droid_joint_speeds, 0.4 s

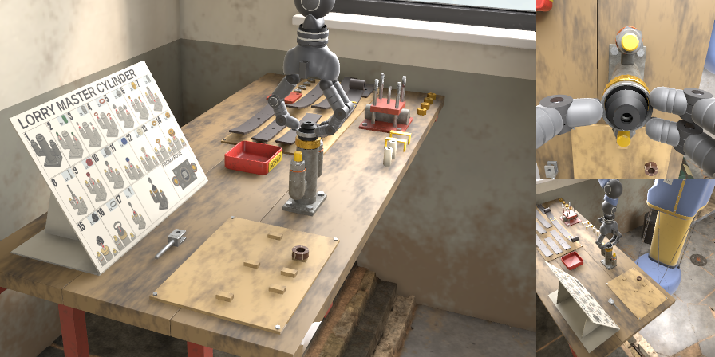R joints 121 31 -127 111 -63 17 7, 724 -167 161, 0 -1 -100, -93 36 0, 38, tips 0 -32 159, 15 29 160, -15 29 160. Torso joints 685. Base. Camera 775 1106 629, 2 -91 -41, -100 -3 2

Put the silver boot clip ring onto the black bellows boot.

[-0.02, 0.00, 0.00, 0.00, 0.01, -0.02, 0.00, 0.84, 0.000, -0.003, 0.001, 0.000, 0.002, 0.000, 0.000, 0.003, 0.000, 0.000, 0.000, 0.000, 0.000]
